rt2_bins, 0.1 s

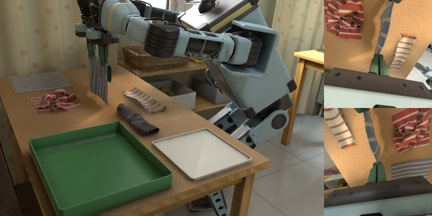R 617 -35 170, -1 1 -100, 94 33 0, 2. L 574 87 167, -1 1 -100, -94 -34 0, 2. Base. Camera 614 1300 506, -20 -89 -40, -98 20 5

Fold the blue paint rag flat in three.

0 128 128 128 128 128 128 253 128 128 128 128 128 128 245 128 128 128
